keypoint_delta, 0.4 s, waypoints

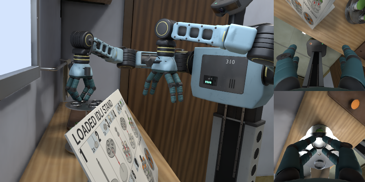R -207 189 872, 0 100 0, 71 0 70, 15, tips 19 -16 129, 19 15 129, -19 14 129, -19 -15 129. L 98 140 779, 0 100 0, -67 0 74, 112, tips 19 66 131, 19 -66 131, -19 -66 131, -19 66 131. Base. Camera 386, 1 17 99, 100 -7 0

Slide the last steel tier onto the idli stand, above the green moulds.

R500512502510499511489499490t499516493i500474486m500475486r500527485 L500500500 B500500500
